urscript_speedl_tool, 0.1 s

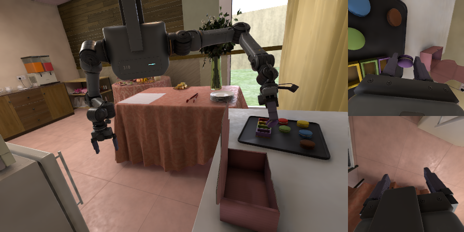R -424 456 749, 0 100 0, -99 0 -13, 94. L 372 289 583, -16 70 -69, -49 -67 -56, 43. Base. Camera 1184, -4 37 93, 99 11 0

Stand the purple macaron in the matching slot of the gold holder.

speedl(in_tool([0.000, 0.000, 0.000, 0.00, 0.00, 0.00]), a=5) # right
rq_move(0) # right
speedl(in_tool([-0.021, -0.001, -0.020, -0.15, -0.02, 0.64]), a=5) # left
rq_move(138) # left
set_base([0.000, 0.000, 0.00])
